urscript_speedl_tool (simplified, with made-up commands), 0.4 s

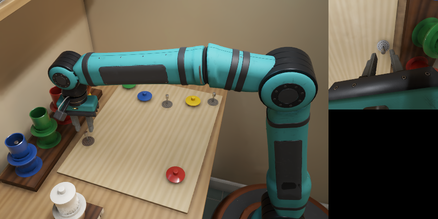R -259 688 643, 0 100 0, -100 0 8, 32. Camera 768, 0 69 73, 100 0 0

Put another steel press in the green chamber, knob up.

speedl(in_tool([-0.001, 0.001, 0.044, 0.00, 0.00, 0.00]), a=5)
rq_move(180)
